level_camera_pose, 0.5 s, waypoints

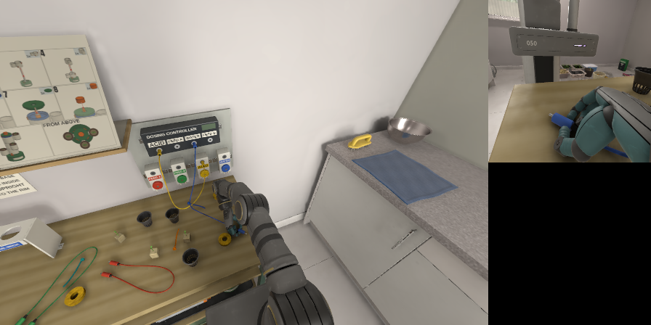R -15 744 416, 61 75 -25, -30 -7 -95, 5, tips 15 26 91, 15 50 92, 6 37 63. Base. Head -20 40. Camera 744, 0 64 77, 100 0 0
R496686354561575475470493405005t500500500i500500500m500500500 B500500500 E500500

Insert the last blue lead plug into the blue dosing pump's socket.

R496686354561575475470493405000t501507497i502493496m500500495
